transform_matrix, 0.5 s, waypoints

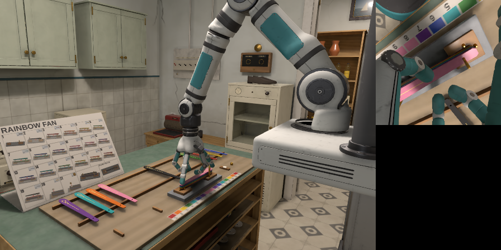R 477 24 83, -5 1 -100, 100 3 -5, 29, tips 0 -23 133, 105 -34 136, 13 18 132, -13 18 132, -103 -35 137. Base. Camera -70 803 480, 58 -79 -21, -81 -59 2
matrix: -0.030 0.998 -0.052 0.477 1.000 0.030 0.007 0.024 0.009 -0.051 -0.999 0.083; gripper: 0.029; thumb: 0.000 -0.023 0.133; index: 0.105 -0.034 0.136; middle: 0.013 0.018 0.132; ring: -0.013 0.018 0.132; little: -0.103 -0.035 0.137
base: 0.000 0.000 0.000

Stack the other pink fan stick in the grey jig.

matrix: -0.476 0.879 -0.032 0.521 0.879 0.476 -0.011 0.086 0.006 -0.034 -0.999 0.100; gripper: 0.030; thumb: 0.000 -0.024 0.133; index: 0.113 -0.037 0.130; middle: 0.013 0.019 0.132; ring: -0.013 0.019 0.132; little: -0.113 -0.037 0.129
